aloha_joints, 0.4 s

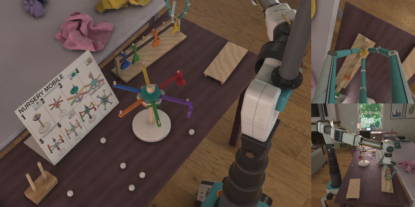R joints 79 55 -93 44 -86 74 2, 626 -549 128, 4 -1 -100, -97 25 -4, 34, tips 0 -22 200, 21 12 199, -21 12 199. Torso joints 404. Base. Camera -123 904 1574, 31 -52 -79, -86 -50 -1
[1.384, 0.967, -1.615, 0.762, -1.506, 1.294, 0.040, 0.20, 0.000, -0.022, 0.200, 0.021, 0.012, 0.199, -0.021, 0.012, 0.199, 0.404, 0.000, 0.000, 0.000]

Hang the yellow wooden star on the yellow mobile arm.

[1.384, 0.967, -1.615, 0.762, -1.506, 1.294, 0.040, 0.14, 0.000, -0.022, 0.199, 0.014, 0.008, 0.199, -0.014, 0.009, 0.199, 0.404, 0.000, 0.000, 0.000]
